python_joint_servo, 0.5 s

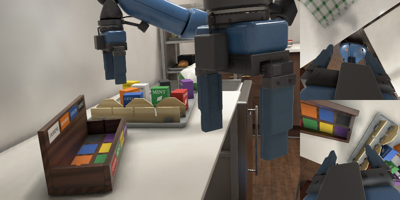R joints 18 23 93 0 -115 -16, 541 -363 169, 3 -1 -100, -3 -100 1, 86. L joints -7 24 91 0 -115 7, 563 156 164, 0 0 -100, 0 -100 0, 94. Torso joints 841. Base. Camera 787 418 287, -39 -89 -23, -90 42 -8
right.servo_j([0.311, 0.401, 1.630, 0.002, -2.000, -0.283])
right.gripper.move(0.086)
left.servo_j([-0.123, 0.420, 1.584, 0.000, -2.004, 0.123])
left.gripper.move(0.094)
torso.move(0.841)
base.move(0.000, 0.000, 0.000)

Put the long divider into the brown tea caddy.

right.servo_j([0.437, 0.269, 1.817, -0.021, -1.961, 0.063])
right.gripper.move(0.020)
left.servo_j([-0.123, 0.421, 1.580, 0.000, -2.002, 0.123])
